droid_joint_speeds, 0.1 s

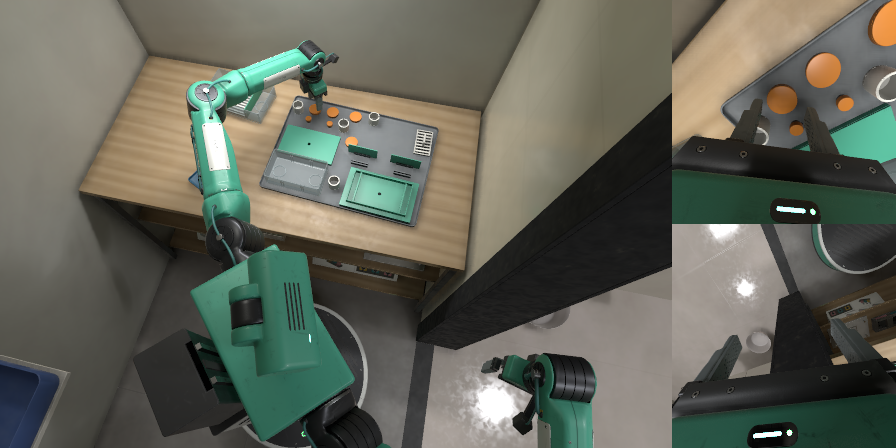R joints 139 67 -115 120 -64 99 -161, 434 -334 1092, 0 0 -100, -53 85 0, 110. L joints 110 76 -123 71 -81 78 -10, 538 702 857, 0 0 -100, -4 -100 0, 52. Torso joints 550. Base. Camera 111 -166 2014, 19 34 -92, 85 -52 -1

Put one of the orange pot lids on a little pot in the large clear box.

[0.00, 0.00, 0.00, 0.00, 0.00, 0.00, 0.00, 0.00, -0.06, 0.00, -0.01, -0.01, 0.01, -0.06, -0.02, 0.53, -0.001, 0.000, 0.000, 0.00]
